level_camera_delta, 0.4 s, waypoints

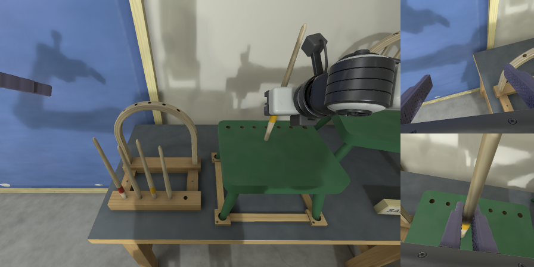R 190 281 402, -1 66 75, 100 0 2, 14. L -413 202 378, 10 65 76, 99 0 -14, 128. Base. Head 0 42. Camera 604, 0 67 74, 100 0 0

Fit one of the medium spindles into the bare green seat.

R564504547501502499486 L500500500500500500500 B500500500 E499500
